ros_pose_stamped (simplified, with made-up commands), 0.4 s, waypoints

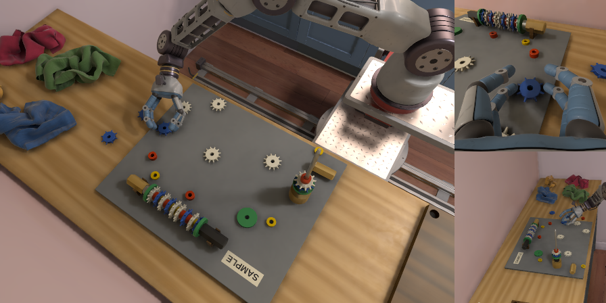R 765 -548 39, 81 39 -44, 44 -90 0, 47, tips 18 -32 147, 18 31 147, -18 32 147, -18 -32 147. Base. Camera 1074 -55 853, -37 -30 -88, -57 82 -4
pose: {position: {x: 0.7648, y: -0.5475, z: 0.0393}, orientation: {x: -0.828, y: -0.192, z: -0.515, w: 0.117}}
gripper: {position: 0.0471}
thumb: {thumb_x: 0.0184, thumb_y: -0.0317, thumb_z: 0.1466}
index: {index_x: 0.0184, index_y: 0.0314, index_z: 0.1467}
middle: {middle_x: -0.0184, middle_y: 0.0318, middle_z: 0.1469}
ring: {ring_x: -0.0184, ring_y: -0.0316, ring_z: 0.1468}
base: {forward: 0.0000, left: 0.0000, turn_left: 0.000}

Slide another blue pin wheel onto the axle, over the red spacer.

pose: {position: {x: 0.7642, y: -0.5483, z: 0.0384}, orientation: {x: -0.820, y: -0.191, z: -0.526, w: 0.118}}
gripper: {position: 0.0324}
thumb: {thumb_x: 0.0184, thumb_y: -0.0225, thumb_z: 0.1466}
index: {index_x: 0.0184, index_y: 0.0223, index_z: 0.1468}
middle: {middle_x: -0.0184, middle_y: 0.0227, middle_z: 0.1469}
ring: {ring_x: -0.0184, ring_y: -0.0226, ring_z: 0.1468}
